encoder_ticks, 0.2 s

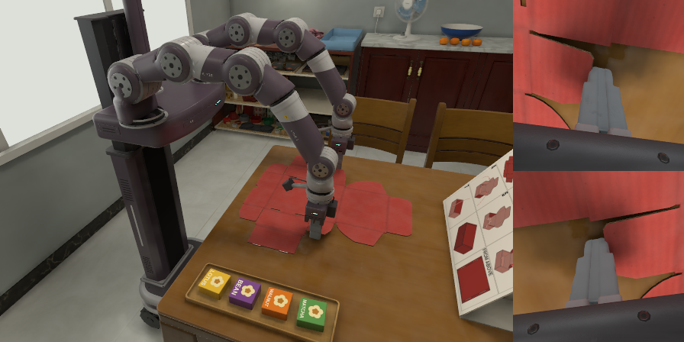R joints -1 69 14 62 0 35 2, 553 -180 806, -1 0 -100, 0 100 0, 0. L joints -2 66 14 65 1 35 1, 553 167 822, 0 -1 -100, 0 100 -1, 0. Torso joints 769. Base. Camera 660 -858 1432, -32 79 -53, 93 36 -3
2035,2836,2202,2759,2043,2447,2066,0,2022,2802,2208,2784,2061,2445,2064,0,769,0,0,2048

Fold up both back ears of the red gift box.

2034,2837,2202,2759,2046,2446,2065,0,2000,2769,2207,2803,2063,2459,2084,0,769,0,0,2048
